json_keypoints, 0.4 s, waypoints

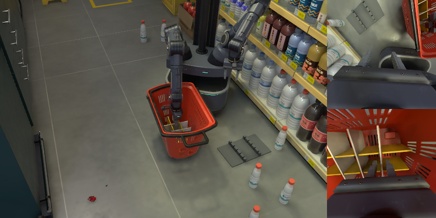R 482 -76 142, 0 0 -100, -87 -50 0, 26. L 363 240 494, 0 0 -100, 1 -100 0, 58. Base. Camera 2052 240 1664, -73 -19 -66, -25 97 0
{"right": {"points": [481.7, -75.8, 261.8, 501.3, -65.0, 141.7, 461.9, -87.7, 141.9]}, "left": {"points": [362.9, 240.1, 614.5, 363.0, 201.2, 494.4, 362.1, 279.4, 494.5]}, "base": [0.0, 0.0, 0.000]}

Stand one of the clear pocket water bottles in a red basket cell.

{"right": {"points": [479.6, -79.5, 359.9, 514.0, -62.2, 239.8, 445.8, -99.8, 240.1]}, "left": {"points": [368.9, 330.7, 578.0, 378.5, 292.6, 458.1, 359.8, 368.5, 457.9]}, "base": [0.1, 0.2, -0.001]}
